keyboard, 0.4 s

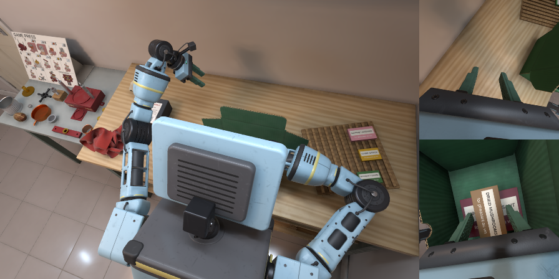R 11 995 385, -38 92 12, 31 0 95, 70. L -154 783 702, 55 83 2, 4 0 -100, 46. Base. Camera 1034, -13 87 47, 99 15 0

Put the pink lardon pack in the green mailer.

R> r21
